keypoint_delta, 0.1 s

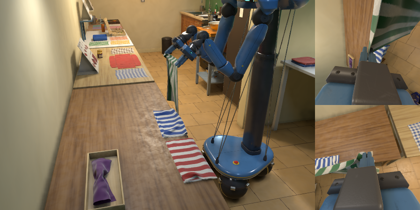R 58 442 1809, -76 63 -15, -20 0 98, 2. L 117 462 1580, -68 72 -14, 71 69 15, 6. Base. Camera 1540, -1 42 91, 100 2 0

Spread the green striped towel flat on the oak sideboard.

R489524497509511507511511498 L488521498512508502518518503 B500500500
